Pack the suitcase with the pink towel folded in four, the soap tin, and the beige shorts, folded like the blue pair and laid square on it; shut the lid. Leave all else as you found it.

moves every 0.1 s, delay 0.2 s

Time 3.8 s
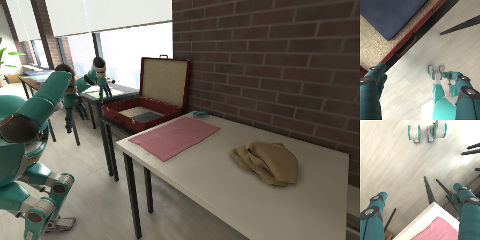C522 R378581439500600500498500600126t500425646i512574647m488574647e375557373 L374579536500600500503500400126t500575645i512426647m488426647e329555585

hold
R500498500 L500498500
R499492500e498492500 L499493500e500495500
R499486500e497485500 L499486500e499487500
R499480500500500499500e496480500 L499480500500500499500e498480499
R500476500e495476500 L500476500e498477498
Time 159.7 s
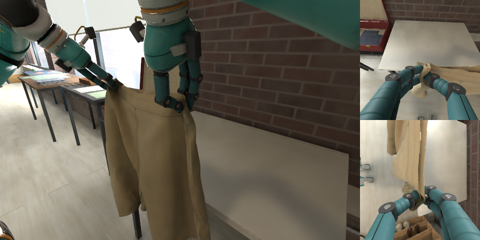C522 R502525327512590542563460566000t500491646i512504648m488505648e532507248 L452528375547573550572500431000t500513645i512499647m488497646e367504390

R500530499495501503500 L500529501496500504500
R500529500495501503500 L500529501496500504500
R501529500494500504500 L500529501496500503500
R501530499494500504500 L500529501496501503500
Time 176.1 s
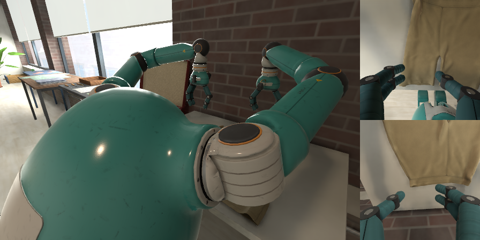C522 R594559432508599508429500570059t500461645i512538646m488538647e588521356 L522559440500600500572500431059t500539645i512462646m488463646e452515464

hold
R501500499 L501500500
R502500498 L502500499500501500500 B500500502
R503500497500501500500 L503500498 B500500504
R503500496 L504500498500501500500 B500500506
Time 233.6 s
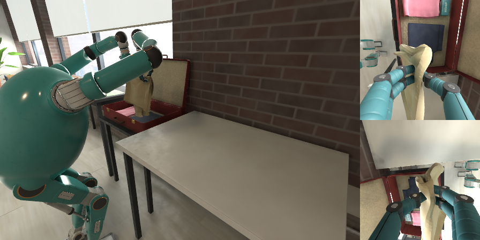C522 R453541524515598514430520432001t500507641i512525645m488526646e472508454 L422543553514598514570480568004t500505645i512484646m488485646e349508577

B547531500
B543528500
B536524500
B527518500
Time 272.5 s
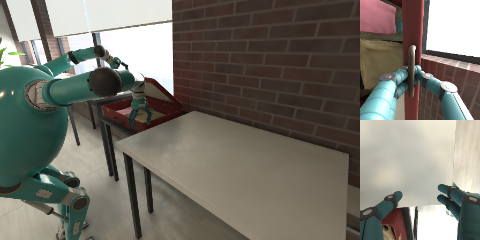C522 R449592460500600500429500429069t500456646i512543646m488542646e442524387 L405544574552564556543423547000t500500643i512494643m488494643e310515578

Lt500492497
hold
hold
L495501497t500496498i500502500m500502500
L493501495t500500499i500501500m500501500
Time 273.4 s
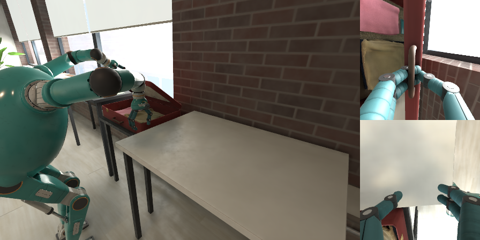C522 R449592460500600500429500429069t500456646i512543646m488542646e442524387 L401547571552564556543423547000t500502643i512494643m488493643e308515579

Li500496502m500496502
Lt500504502
Li500495503m500495503
Lt500505503i500494503
L499497498498500502500m500494503
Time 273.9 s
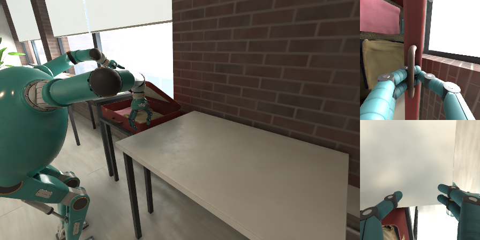C522 R449592460500600500429500429069t500456646i512543646m488542646e442524387 L400547570552565556544424548000t500502642i512493642m488493642e308515579

L500498498500500500500t500506504i500493504m500493504
L500498498503500498500
L500498498505500496500t500507504i500492504m500492504
L500498498506500494500t500505502i500492503m500492504
L500499499507500493500t500499499i500493503
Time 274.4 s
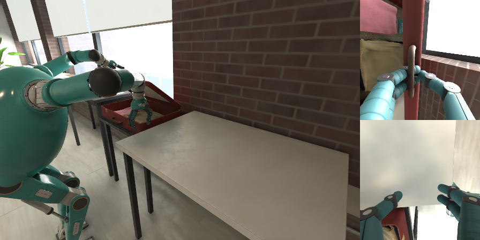C522 R449592460500600500429500429069t500456646i512543646m488542646e442524387 L400546570555558560540419543000t500507645i512491644m488491643e308516579

L500499499508500492500t500497498
L501499499508500492500t500496498
L501499500507500493500i500498501m500498502
L502500500504500496500m500500501
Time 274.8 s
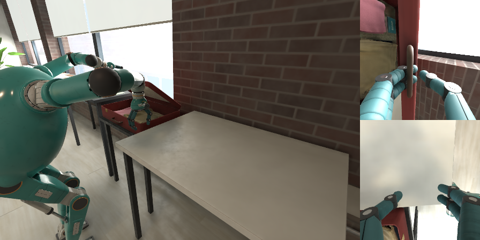C522 R449592460500600500429500429069t500456646i512543646m488542646e442524387 L400545569562543566529410532003t500506644i512486646m488486646e307518580

Li500501500m500501500
Li500502500m500502500
Li500503499m500503499
R500498502501500499500t500496500i500504500m500504500 L502500501i500504499m500503499
R495485511504500496500t500495500i500505500m500506500 Lm500503499
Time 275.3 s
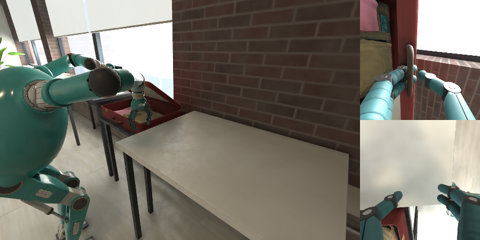C522 R449592460500600500429500429069t500456646i512543646m488542646e442524387 L400545569563539567526408529001t500505644i512487646m488487646e308519580

R490470521508499493500t500495500m500505500 Li500504499m500504499
R489465527509499491500 Li500504498
R489466528510499491500 Li500504498m500504499
R490468529510499491500 Lm500504498
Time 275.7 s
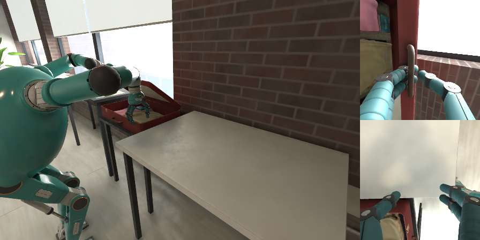C522 R446581468509599510431513429079t500451646i512547646m488547646e443522388 L400545569563539567526408529000t500505644i512489645m488488645e308519580

R490469530510499491500
R490471532510499491500 Lm500504499
R490472532510499491500 Li500503499m500503499
R490474532510499491500
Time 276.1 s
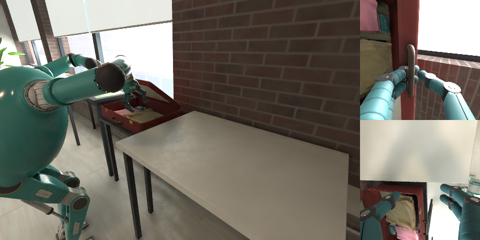C522 R442568481523594524435533432079t500451646i512548646m488548646e445521395 L400545570563539567526408529000t500505644i512490644m488490644e308519580

R491476533510499491500e506494527
R491478534509500491500
R492479535509500491500
R492480537510500491500
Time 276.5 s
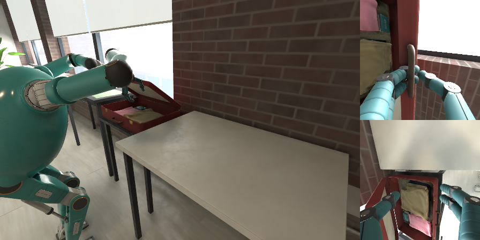C522 R438557496535586537441551437079t500451646i512548646m488548646e448519408 L400545570563539567526408529000t500505644i512491644m488490644e308519580

R493481538510500491500
R494482539510500491500
R494483540510500492500
R495485541510500492500 Lm500503498
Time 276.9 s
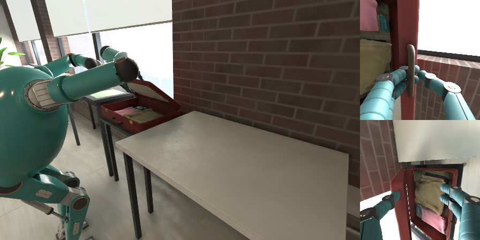C522 R435548513546574549450567446079t500451646i512548646m488548646e450518424 L400545570563539568526408528000t500505644i512491644m488490644e308519580

R496488539509500492500
R497492524506500494500
R498497508 Li500502499m500502499
hold
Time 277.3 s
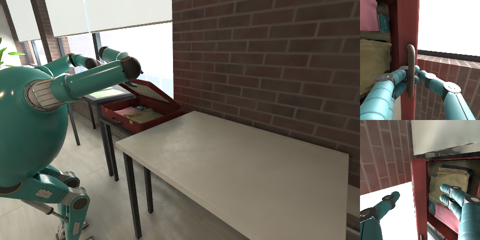C522 R434542529553563557457578454079t500451646i512548646m488548646e448518438 L400545570563539567526408529000t500505644i512491644m488491644e308519580

hold
R507509506
R514517513
R516520515
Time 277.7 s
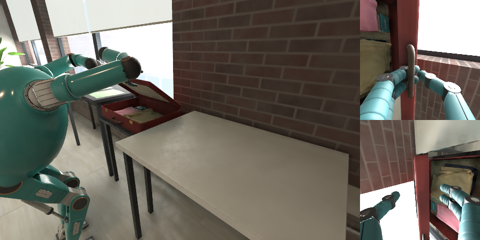C522 R435543530554562557458578455079t500451646i512548646m488548646e448519438 L400545570563538568526408528000t500505644i512491644m488490644e308519580

R514518514500499500500 Lm500502500
R508511509
Li500501500
R500500500500500500500
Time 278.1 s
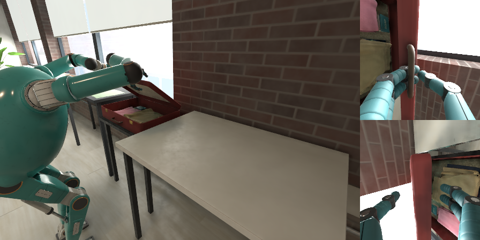C522 R440551536553562558458578454079t500451646i512548646m488548646e449524440 L400545570563539567526408528000t500505644i512491644m488490644e308519580

hold
Rt500505500i500495500m500495500
Rt500513500i500488500m500488500
Ri500488500m500488500
Rt500510500i500488500m500488500 Li500502499m500503499
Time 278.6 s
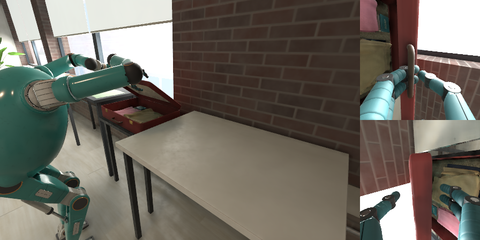C522 R441551536553562557458578454071t500455646i512544646m488544646e449524440 L400545570563539567526408528000t500505644i512490644m488490645e308519580

Rt500511500i500488500m500488500
Rt500512500i500488500m500488500
Rt500512500i500488500m500488500
Rt500512500i500489500m500489500
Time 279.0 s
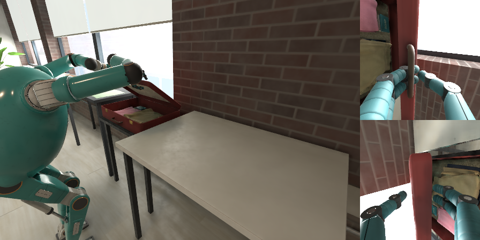C522 R441551536553562558458578454043t500469646i512529647m488529647e449524440 L400545570563539567526408528000t500505644i512491644m488490644e308519580

Rt500504499i500497500m500497500 Lm500503498
Rt500503500i500498500m500498500
Rt500503499i500499500m500499500
Rt500506498i500496499m500496499
Rt500507498i500495499m500495499
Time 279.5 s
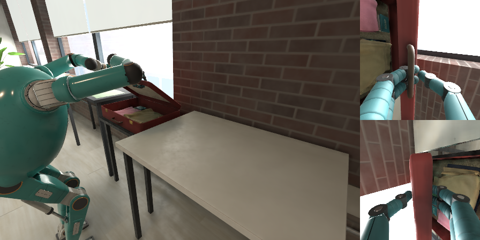C522 R441551536553562558458578454023t500479645i512520646m488520646e449524440 L400545570563539567526408528000t500505644i512490644m488490644e308519580

Rt500507498i500495499
R499500499
Rt500507498m500497499 Lm500503500
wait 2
L499501499m500503499
L498503498
L497504497
L497504497
